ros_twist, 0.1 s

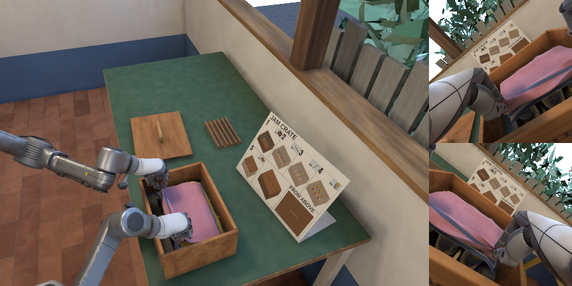R 684 -112 136, 22 0 -98, 98 0 22, 0, tips 16 32 134, 19 47 133, 7 48 69, -11 46 62. L 677 107 139, 22 0 -98, -98 0 -22, 0, tips 16 -37 134, 18 -54 135, 7 -48 69, -11 -46 61. Base. Camera 557 -644 1046, 29 67 -68, 93 -37 2

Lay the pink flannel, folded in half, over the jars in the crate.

right_twist: {linear: {x: 0.000, y: 0.000, z: 0.000}, angular: {x: 0.00, y: 0.00, z: 0.00}}
right_gripper: {position: 0.004}
right_thumb: {thumb_x: -0.009, thumb_y: -0.056, thumb_z: 0.009}
right_index: {index_x: -0.013, index_y: 0.079, index_z: 0.002}
right_middle: {middle_x: 0.000, middle_y: -0.024, middle_z: 0.044}
right_ring: {ring_x: 0.000, ring_y: -0.023, ring_z: 0.032}
left_twist: {linear: {x: 0.000, y: 0.000, z: 0.000}, angular: {x: 0.00, y: 0.00, z: 0.00}}
left_gripper: {position: 0.006}
left_thumb: {thumb_x: -0.010, thumb_y: 0.068, thumb_z: 0.020}
left_index: {index_x: -0.013, index_y: -0.085, index_z: 0.011}
left_middle: {middle_x: -0.010, middle_y: -0.016, middle_z: 0.004}
left_ring: {ring_x: 0.000, ring_y: -0.015, ring_z: -0.003}
cmd_vel: {linear: {x: 0.000, y: 0.000}, angular: {z: 0.00}}
